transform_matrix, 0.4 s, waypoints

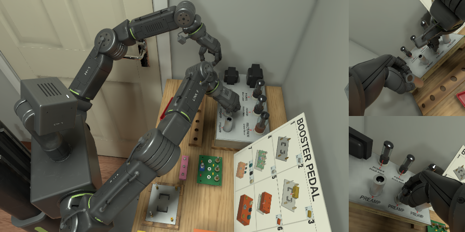R 631 17 111, 14 12 -98, 77 -63 4, 13, tips 12 26 105, 20 52 105, 4 53 106, -8 36 47, -18 35 43. L 620 175 196, 0 0 -100, -83 56 0, 18, tips 12 -21 104, 20 -52 105, 5 -51 105, -8 -36 47, -18 -35 43. Base. Camera 274 -488 809, 18 60 -78, 94 -33 -4
right matrix: 0.619 0.772 0.140 0.631 0.765 -0.634 0.115 0.017 0.178 0.036 -0.983 0.111; gripper: 0.013; thumb: 0.012 0.026 0.105; index: 0.020 0.052 0.105; middle: 0.004 0.053 0.106; ring: -0.008 0.036 0.047; little: -0.018 0.035 0.043
left matrix: -0.564 -0.826 -0.005 0.620 -0.826 0.564 -0.003 0.175 0.005 0.002 -1.000 0.196; gripper: 0.018; thumb: 0.012 -0.021 0.104; index: 0.020 -0.052 0.105; middle: 0.005 -0.051 0.105; ring: -0.008 -0.036 0.047; little: -0.018 -0.035 0.043
base: 0.000 0.000 0.000

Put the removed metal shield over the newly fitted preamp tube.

right matrix: 0.620 0.773 0.137 0.631 0.765 -0.634 0.117 0.017 0.177 0.032 -0.984 0.097; gripper: 0.001; thumb: 0.015 0.041 0.100; index: 0.019 0.046 0.103; middle: 0.004 0.046 0.103
left matrix: -0.564 -0.826 -0.006 0.620 -0.826 0.564 -0.002 0.175 0.005 0.003 -1.000 0.195; gripper: 0.003; thumb: 0.014 -0.032 0.102; index: 0.019 -0.044 0.104; little: -0.018 -0.034 0.044
